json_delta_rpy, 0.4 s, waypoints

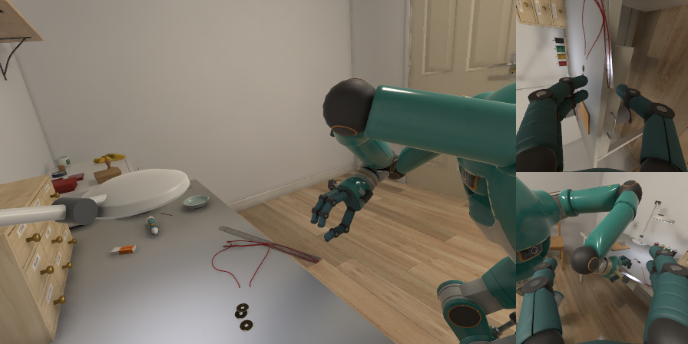R 393 -109 219, -17 98 -7, 95 18 24, 126, tips 0 -75 146, 12 74 147, -12 74 147. L 483 127 51, 59 66 -46, -30 -35 -89, 39, tips 0 29 146, 12 -28 146, -12 -28 147. Camera 418 726 395, 31 -90 -30, -95 -29 -13

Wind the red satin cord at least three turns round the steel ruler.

{"right": {"position": {"x": 0.0, "y": 0.1, "z": -0.1}}, "left": {"position": {"x": 3.5, "y": 4.8, "z": -13.0}, "rotation": {"roll": 3.0, "pitch": -2.7, "yaw": -0.1}, "thumb": {"thumb_x": 0.0, "thumb_y": 0.1, "thumb_z": 0.3}, "index": {"index_x": 0.0, "index_y": 0.2, "index_z": 0.3}, "middle": {"middle_x": 0.0, "middle_y": 0.1, "middle_z": 0.3}}}
